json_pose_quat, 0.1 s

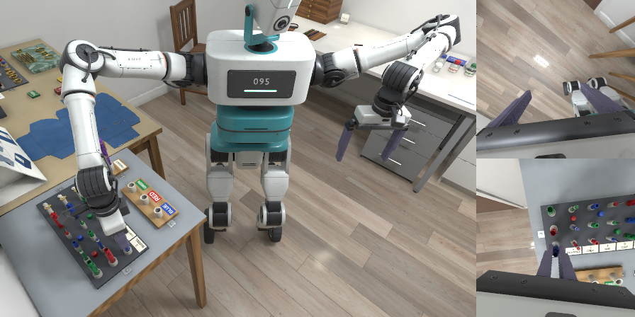R 494 -401 74, 0 0 -100, -87 -50 0, 14. L 328 295 242, 0 0 -100, 0 -100 0, 128. Base. Camera 919 -120 831, -70 6 -71, 4 100 4
{"right": {"position": [0.494, -0.401, 0.074], "rotation": [0.000, 0.866, -0.501, 0.000], "gripper": 0.014}, "left": {"position": [0.328, 0.295, 0.242], "rotation": [0.000, -1.000, -0.001, 0.000], "gripper": 0.128}, "base": [0.000, 0.000, 0.000]}

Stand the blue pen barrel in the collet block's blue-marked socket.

{"right": {"position": [0.493, -0.400, 0.099], "gripper": 0.000}, "left": {"position": [0.327, 0.295, 0.242]}}
